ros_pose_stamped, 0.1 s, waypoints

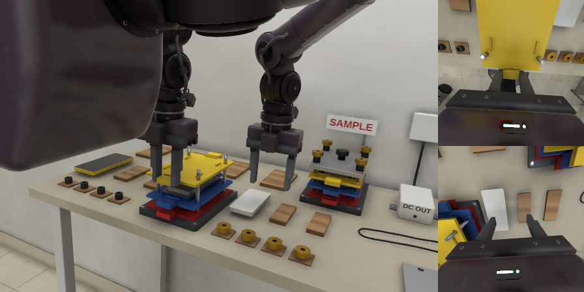R 494 -156 75, 0 0 -100, 0 -100 0, 67. L 325 4 101, 0 0 -100, 0 -100 0, 33. Base. Camera -201 -371 354, 86 43 -28, 46 -89 6
right_pose: {position: {x: 0.4936, y: -0.1560, z: 0.0754}, orientation: {x: -1.000, y: -0.002, z: 0.001, w: 0.000}}
right_gripper: {position: 0.0671}
left_pose: {position: {x: 0.3255, y: 0.0038, z: 0.1006}, orientation: {x: 1.000, y: 0.000, z: -0.002, w: 0.002}}
left_gripper: {position: 0.0335}
base: {forward: 0.0000, left: 0.0000, turn_left: 0.000}

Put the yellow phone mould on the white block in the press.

right_pose: {position: {x: 0.4939, y: -0.1565, z: 0.0749}, orientation: {x: -1.000, y: -0.002, z: -0.001, w: 0.001}}
left_pose: {position: {x: 0.3250, y: 0.0041, z: 0.0822}, orientation: {x: 1.000, y: 0.002, z: -0.001, w: 0.000}}
left_gripper: {position: 0.0000}
base: {forward: 0.0002, left: 0.0000, turn_left: 0.000}
